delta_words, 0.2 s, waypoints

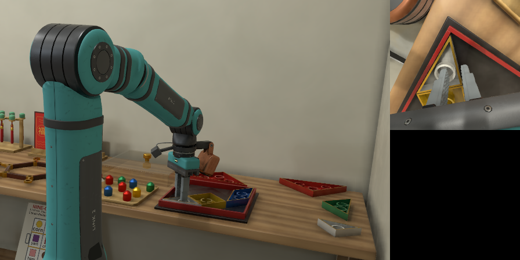R -12 430 1285, 0 100 0, -51 0 86, 22. Camera 468, 1 18 98, 100 -7 0

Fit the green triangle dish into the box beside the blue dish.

R right 25 up 45 away 2 tipaway 0
